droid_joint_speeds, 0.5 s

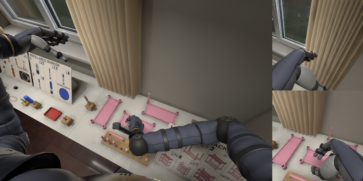R joints 50 11 -109 111 -1 -84 140, 350 105 213, 9 50 -86, 97 -25 -4, 24, tips 14 27 124, 24 66 125, 6 66 125, -10 40 66, -22 39 60. L joints 14 40 34 130 66 -91 55, 465 339 581, 39 -66 -64, -90 -42 -11, 96, tips 15 12 123, 21 -106 124, 4 -106 125, -13 -107 122, -28 -104 102. Torso joints 854. Base. Camera 123 13 847, 59 10 -80, 18 -98 0

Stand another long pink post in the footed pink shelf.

[-0.16, 0.07, -0.18, -0.09, -0.40, 0.58, -0.21, 0.74, 0.000, 0.000, 0.000, 0.000, 0.000, 0.000, 0.000, 0.000, 0.000, 0.000, 0.000, 0.000, 0.000, 0.000, 0.000, 0.01, 0.01, 0.00, 0.00, 0.00, 0.00, 0.01, 0.00, 0.000, 0.000, 0.000, 0.000, 0.000, 0.000, 0.000, 0.000, 0.000, 0.000, 0.000, 0.000, 0.000, 0.000, 0.000, -0.002, 0.000, 0.000, 0.000]
